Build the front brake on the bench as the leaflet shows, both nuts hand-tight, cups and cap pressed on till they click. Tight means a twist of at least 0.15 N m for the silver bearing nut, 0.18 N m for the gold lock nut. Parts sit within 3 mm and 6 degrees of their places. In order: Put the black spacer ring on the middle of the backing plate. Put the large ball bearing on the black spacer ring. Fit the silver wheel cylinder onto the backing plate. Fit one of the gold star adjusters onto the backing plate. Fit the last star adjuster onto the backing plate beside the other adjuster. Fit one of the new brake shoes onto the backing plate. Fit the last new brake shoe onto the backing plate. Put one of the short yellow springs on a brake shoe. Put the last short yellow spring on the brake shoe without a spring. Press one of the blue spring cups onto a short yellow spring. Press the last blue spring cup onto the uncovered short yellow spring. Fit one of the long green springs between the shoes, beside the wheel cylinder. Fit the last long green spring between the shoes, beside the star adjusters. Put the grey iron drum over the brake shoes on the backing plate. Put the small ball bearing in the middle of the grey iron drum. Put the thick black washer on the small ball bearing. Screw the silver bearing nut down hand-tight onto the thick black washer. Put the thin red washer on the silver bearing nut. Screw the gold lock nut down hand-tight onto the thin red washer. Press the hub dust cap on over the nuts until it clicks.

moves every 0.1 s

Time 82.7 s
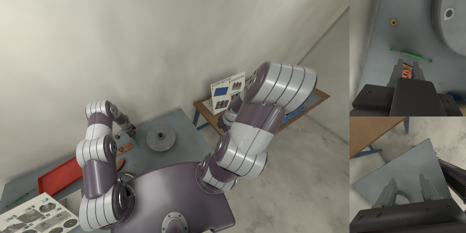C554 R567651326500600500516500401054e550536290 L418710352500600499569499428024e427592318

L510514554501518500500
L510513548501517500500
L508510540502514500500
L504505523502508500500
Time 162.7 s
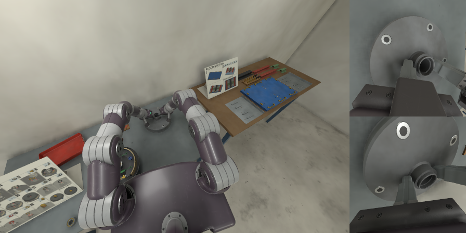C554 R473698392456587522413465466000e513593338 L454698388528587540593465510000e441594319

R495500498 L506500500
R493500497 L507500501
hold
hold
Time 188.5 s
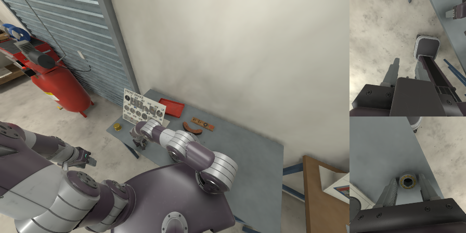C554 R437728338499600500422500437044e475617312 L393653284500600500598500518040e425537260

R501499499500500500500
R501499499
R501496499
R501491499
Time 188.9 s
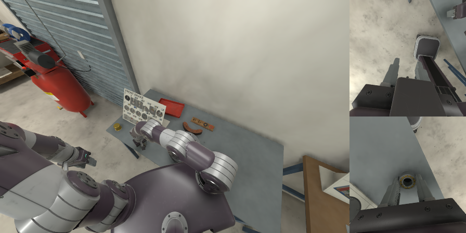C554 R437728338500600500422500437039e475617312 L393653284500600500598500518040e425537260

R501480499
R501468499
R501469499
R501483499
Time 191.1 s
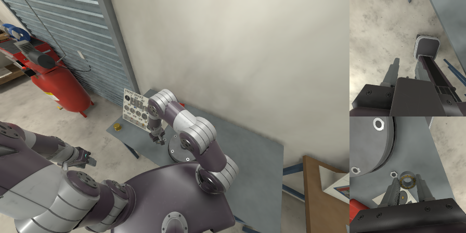C554 R474698336499600501422500437039e492575317 L393653284500600500598500518040e425537260

R554475495
R554475495499501499500
R553474495e534472503 Le500501500
R553474495499500499500
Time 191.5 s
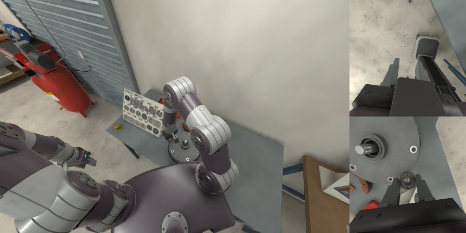C554 R495687334499600500422500437039e506562318 L393653284500600500598500518040e424538260

R552475495
R545479495499500499500
R537482496499500500500
R523489497
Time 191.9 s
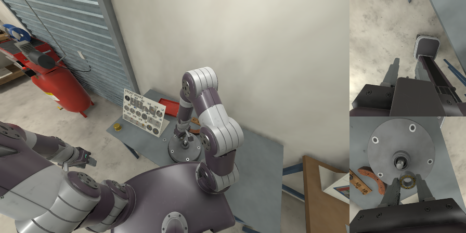C554 R513679332499600499422499437039e520553316 L393653284500600500598500518040e424538260

R511495498
hold
hold
hold
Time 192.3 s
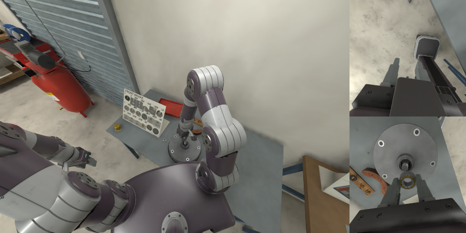C554 R516678332499600499422499437039e522552316 L393653284500600500598500518040e424538260

hold
R508509493
R514519488500500499500
R512521490
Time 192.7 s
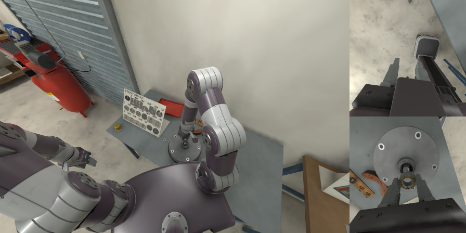C554 R518682330500600499422499437039e523555318 L393653284500600500598500518040e424538261

R505516495
R502516499e495515516 Le500501500
R501519499
R501521499
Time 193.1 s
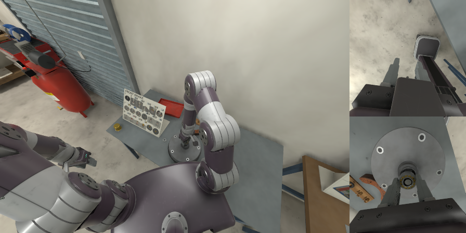C554 R520690329501600498422500437039e521563324 L393654284500600500598500518040e425538260

R501520499
R501513499
R501506499
R502503499
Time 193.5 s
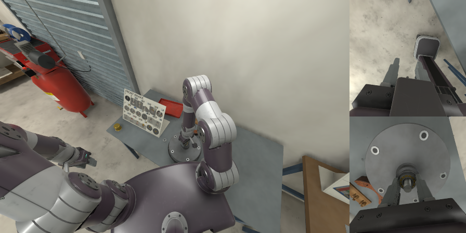C554 R520696329500600498422499437038e521568328 L393654284500600500598500518040e425538260

hold
hold
hold
R502501498500500500515
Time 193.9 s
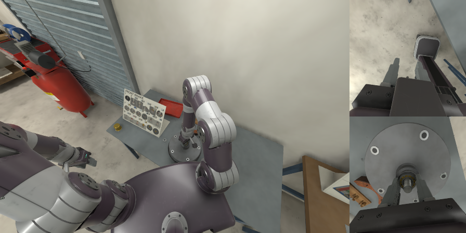C554 R520696329500600499422499437038e521569328 L393654284500600500598500518040e425538260

R502501498500500500508
hold
R501499500
R500496500
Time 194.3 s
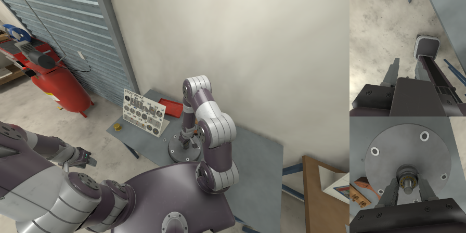C554 R520696329500600498422499437046e520569328 L393654284500600500598500518040e424538260

R500491499
R501480499
R501468499
R509466504501499500500
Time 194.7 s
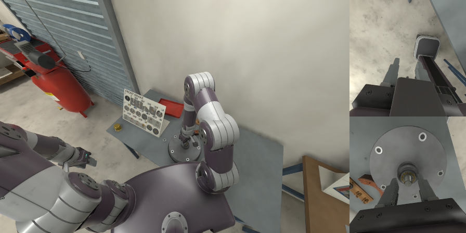C554 R520689329500600499422499437046e522561323 L393654284500600500598500518040e425538260

R524474513502497500500
R538483523502495500500
R545489530502494500500e537494500
R546496535502494500504e522500498 Le499499501
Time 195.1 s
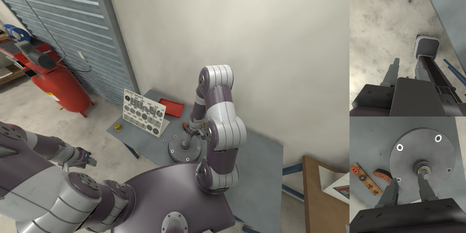C554 R532680337500600502426501433046e534554322 L393653284500600500598500518040e425538260

R544506538502494499500e532512512 Le498499502
R541516539502494499500
R535526539502494498500
R531532539503494499500
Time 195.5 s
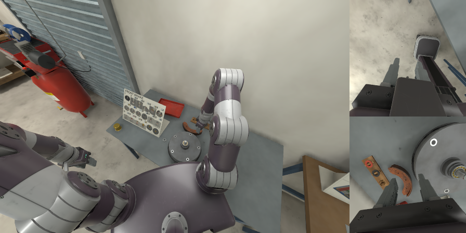C554 R548687353500600504432503426050e546563329 L393653284500600500598500518040e424538260

R528534538503494502500
R527534538503493505503
R527535537504493506500
R527535537504493506496
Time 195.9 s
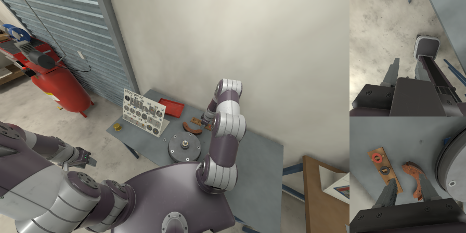C554 R560702369493600506440501420053e556581337 L393653284500600500598500518040e424538260

R526534537504494505500
R524532536504494505500
R521529532505494505500
R515520522504496504500
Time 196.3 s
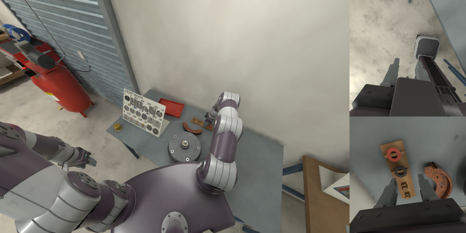C554 R569715384485598509447500415049e565601340 L393653284500600500598500518040e424538260

R507509510
hold
R500499499
hold
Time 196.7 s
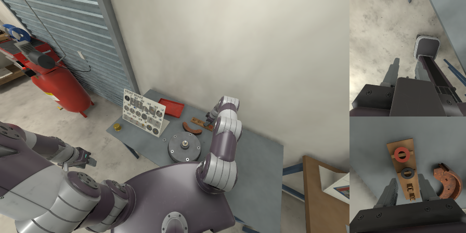C554 R571718387483598511448500415049e566606340 L393653283500600500598500518040e424538260

R499503499499500497500
R499510500495500492500
R499515500493500488500
R499518500493500487500
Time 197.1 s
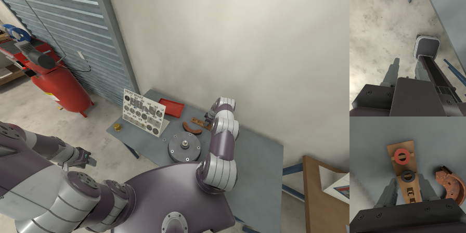C554 R571721387490599506448500414049e562610342 L393653284500600500598500518040e424538260

R499516500495501490500
R499511499
R500505498
hold
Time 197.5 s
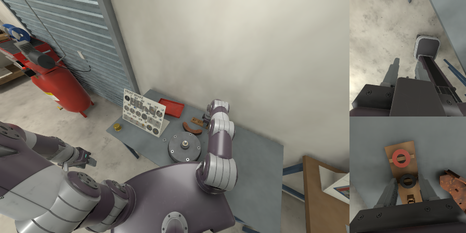C554 R571727387501600500448501415049e559616343 L393653283500600500598500518040e424538260

hold
hold
R500500499499500500473
hold
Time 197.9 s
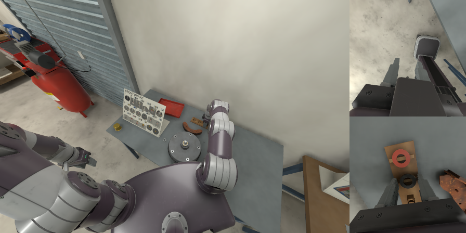C554 R571727387501600500448501415046e559616343 L393653284500600500598500518040e424538260

hold
hold
hold
hold
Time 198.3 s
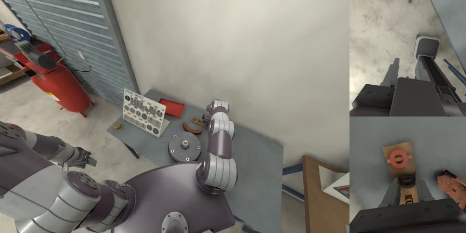C554 R570727387501600499448500415037e559616343 L393653284500600500598500518040e424538261

R503498503
R503492503
R501482500
R500469499
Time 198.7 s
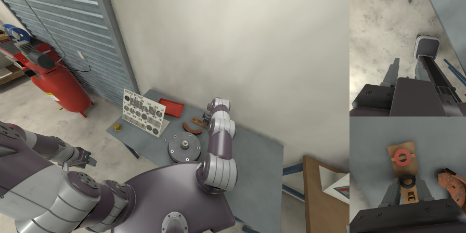C554 R571722387501600500448500415037e558612342 L393653283500600500598500518040e424538260

R499469497
R499482497
hold
hold
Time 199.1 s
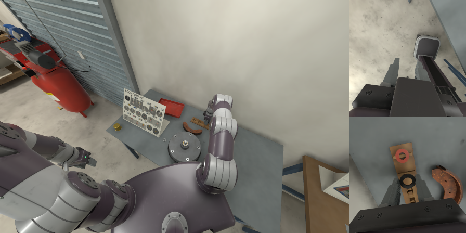C554 R571716387501600500448500415037e559605343 L393653284500600500598500518040e424538260

hold
hold
hold
R499498499
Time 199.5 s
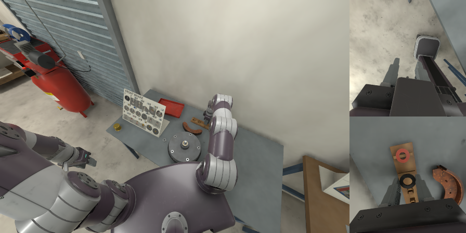C554 R571716387501600500448500415037e559605343 L393653283500600500598500518040e424538260

hold
hold
hold
R490490487
R480479474
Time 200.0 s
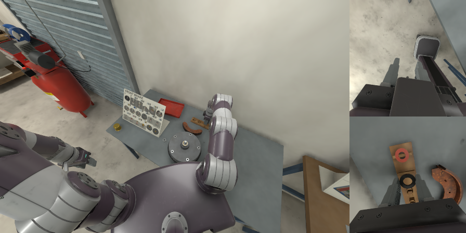C554 R569715385501600500448500415037e558602342 L393653283500600500598500518040e424538260

R473472465
R471470461500499501500
R470469460
R470469460
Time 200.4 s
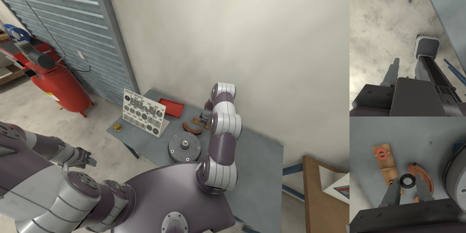C554 R558703371501600502448502414037e552582338 L393653284500600500598500518040e424538260

R471470461
R471470461498500501500
R470470460
R469471460
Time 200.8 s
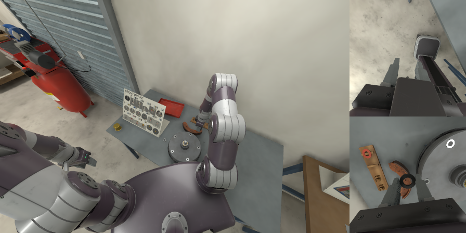C554 R545690355500600501448501414037e543567330 L393653284500600500598500518040e424538260

R466474461
R463479462
R459484463
R457489465
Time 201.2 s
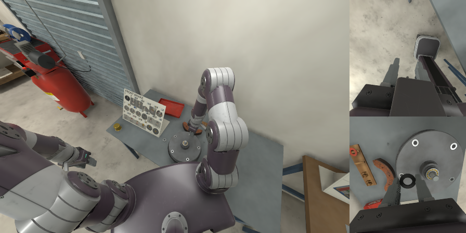C554 R532682342501600501448501414037e532556321 L393653284500600500598500518040e424538261

R461494470
R467497476499500500500
R480499486
R492500493
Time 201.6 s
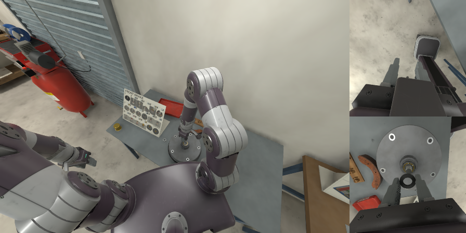C554 R517679331501600500448501414037e522554316 L393653284500600500598500518040e425538261

R499500497
hold
hold
hold
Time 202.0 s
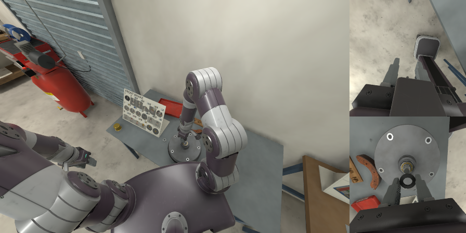C554 R516680331501600500448500414037e521554316 L393653284500600500598500518040e424538260

R506512496
R511523493501500501500
R509523494
R504516498e499514512 Le500501500
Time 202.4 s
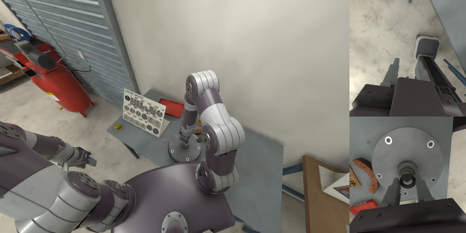C554 R519687329500600500448500414037e522560320 L393653284500600500598500518040e424538260

R501511500e497511511
R501510499e497510510 Le499500501
R500510499e497510508
R500510499
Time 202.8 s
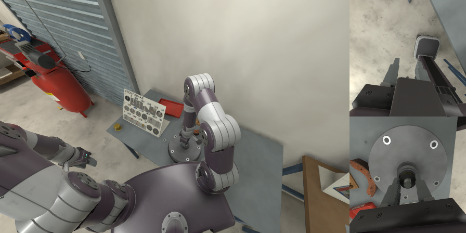C554 R519692329500600501448500414037e521565324 L393654284500600500598500518040e424538261

R501507499
R501505499
hold
hold
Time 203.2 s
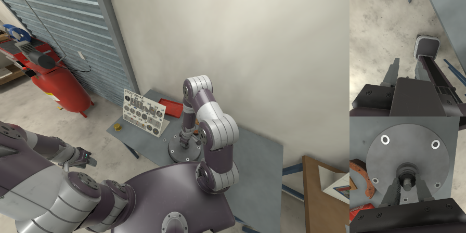C554 R519695329500600501448500414037e520567326 L393654284500600500598500518040e424538261

R501501499500500500514
R501501499500500500507
R501499500
R501494499
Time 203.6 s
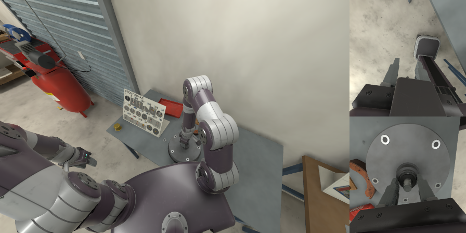C554 R519695329500600501448500414044e521567326 L393654284500600500598500518040e424538260

R501489499
R500478499
R498471500
R487478506500497500500e496483481
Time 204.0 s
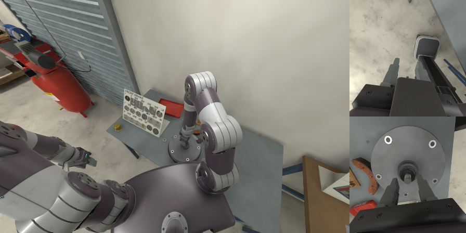C554 R519687329500600501448501414044e522560321 L393654284500600500598500518040e424538260

R473491513500493500503e487497486 Le500500500
R463498519500490500500
R457500522500489500497
R455505523499489500500
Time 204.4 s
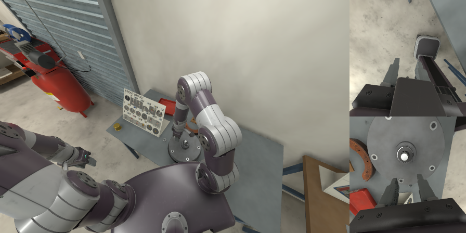C554 R505684337500600501460501409041e514559318 L393653284500600500598500518040e424537261

R457510522500489501500
R461520520500489501500
R467530517500489501497
R475538513500488501500
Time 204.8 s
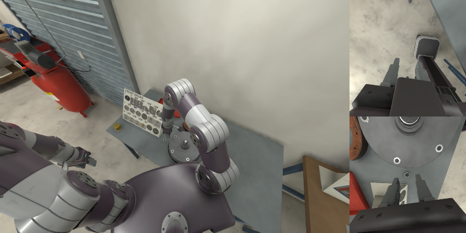C554 R489692345501600500474500403038e504570322 L393653284500600500598500518040e424537260

R480544510501488501500
R485547508501489501500
R487547507501489501500
R489542506501490501500
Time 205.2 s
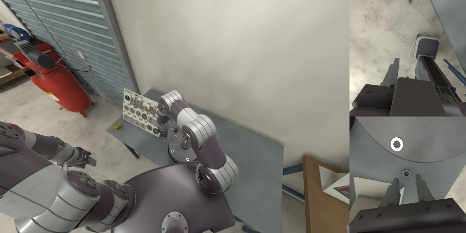C554 R482711349501600500491500400038e497589327 L393653284500600500598500518040e425537260

R491534504501492501500
R495520502501495501500
hold
hold
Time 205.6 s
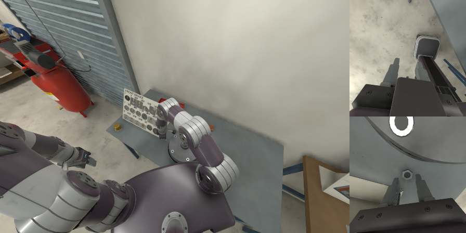C554 R479721350500600500499500400038e495598328 L393653284500600500598500518040e425537260

hold
hold
hold
R502500500
R503500500
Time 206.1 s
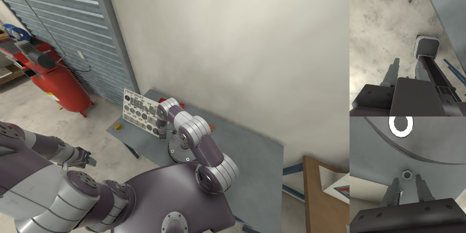C554 R479721350500600500499500400038e495598328 L393653284500600500598500518040e425537260

hold
hold
hold
R501503500500507500500
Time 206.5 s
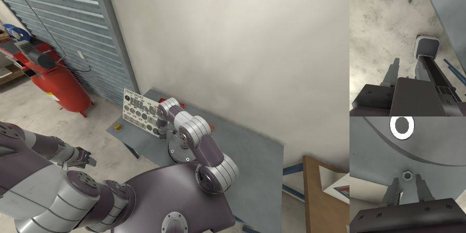C554 R479721351500600500498500400038e495598328 L393653284500600500598500518040e425537260

R500507500499515500500
R501509500499517500500
R500509500500517500500
R501512499501515500500
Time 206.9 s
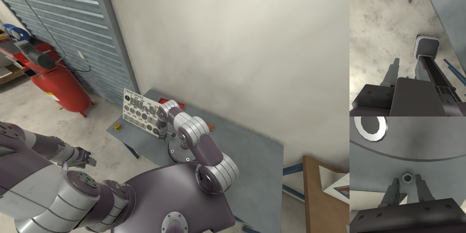C554 R479725351500600499474500404038e495602329 L393653284500600500598500518040e425537260

R500514500501513500500
R501512500500508500500
R501507500
R501503499
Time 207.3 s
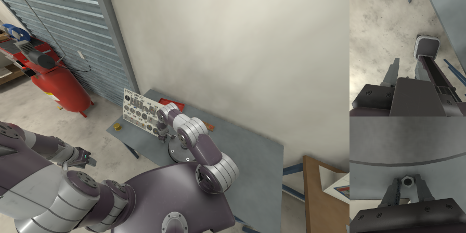C554 R479730351501600499465500407038e495607329 L393653284500600500598500518040e425537260

hold
hold
R501499500500500500473
hold
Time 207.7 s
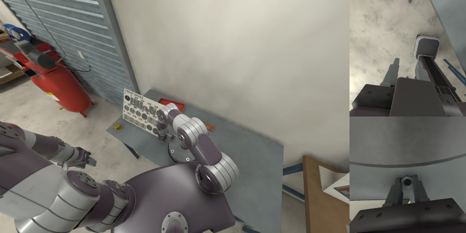C554 R479730351501600499465500406026e495608329 L393653284500600500598500518040e425537260

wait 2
R501498499
R501494499
R501487499
R501475499
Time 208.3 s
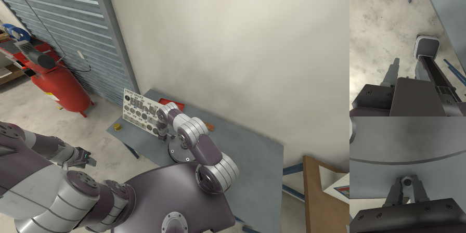C554 R479729351501600500465500406026e495605329 L393653284500600500598500518040e425537260

R501468499
R502476499
R502490499
hold
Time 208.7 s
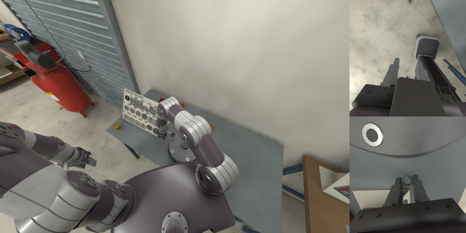C554 R479719351501600500465500406026e495597328 L393653284500600500598500518040e424537261

hold
R505483497500489500500
R509466494500478500500
R513454491500471500500
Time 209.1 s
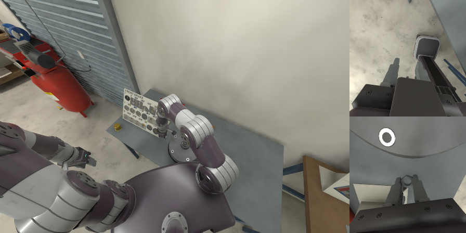C554 R480714350500600500474500403026e497590327 L393653283500600500598500518040e425537260

R515451490500469500500
R516450490499467500500
R517451490499467499500
R523455487500467499500
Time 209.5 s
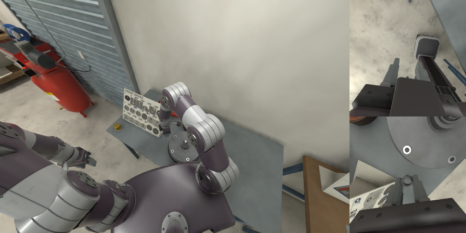C554 R487692346500600500525500403026e503570322 L393653284500600500598500518040e424537261

R530462482500467500500
R538473477500467500500
R543483474500467499500
R546491472500467499500
